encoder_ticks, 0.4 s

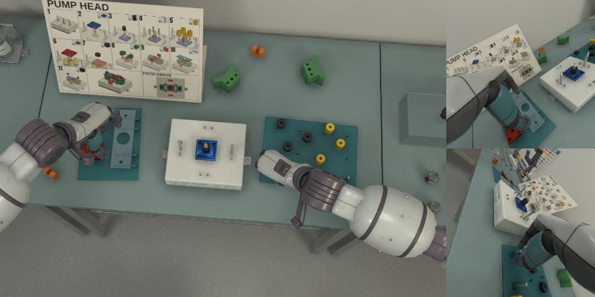R joints 123 58 -86 128 64 -52 15, 668 -91 47, 29 -3 -96, 50 86 13, 7, tips 21 39 154, 24 77 155, 8 54 93. L joints -15 103 61 116 95 -56 29, 683 337 154, -5 -20 -98, -97 24 0, 43, tips 21 -15 153, 21 -101 154, 8 -55 93. Torso joints 292. Base. Camera 250 21 1437, 32 2 -95, 8 -100 1
3443,2708,1067,3508,2780,1461,2217,7,21,39,154,24,77,155,8,54,93,1875,3223,2743,3370,3132,1406,2383,43,21,-15,153,21,-101,154,8,-55,93,292,0,0,2048

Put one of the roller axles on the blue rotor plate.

3442,2708,1068,3510,2774,1458,2226,0,21,46,153,24,73,155,8,54,93,1874,3223,2743,3370,3132,1406,2383,43,21,-14,153,21,-101,154,8,-55,93,292,0,0,2048
